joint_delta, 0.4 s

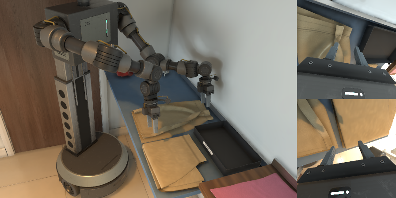R joints 91 3 -119 79 -68 -11 -69, 600 -115 115, 26 -18 -95, 79 -53 31, 70. L joints 47 -2 6 58 15 -91 36, 718 268 110, 23 -9 -97, 78 -58 24, 50. Torso joints 799. Base. Camera 1089 -931 924, -45 70 -56, 82 57 5

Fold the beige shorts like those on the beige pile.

R489496514485485506559498 L498500508499468500461500 B500500500
